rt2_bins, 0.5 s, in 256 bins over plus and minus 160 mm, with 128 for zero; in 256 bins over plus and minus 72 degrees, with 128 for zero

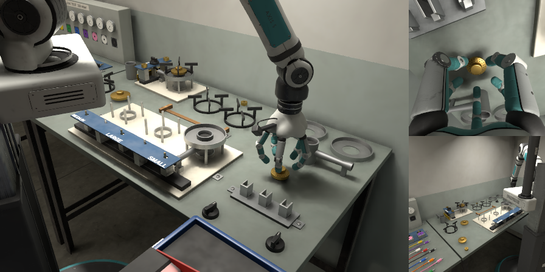R 589 -171 46, 0 0 -100, 73 68 0, 64, tips 0 -40 147, 38 -12 147, 23 32 146, -23 32 146, -37 -12 147. Base. Camera 71 -805 589, 36 78 -51, 91 -41 0

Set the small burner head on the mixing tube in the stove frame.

0 127 127 106 128 128 128 152 128 128 128 128 128 128 128 128 128 128 128 128 128 128 128 128 128 128
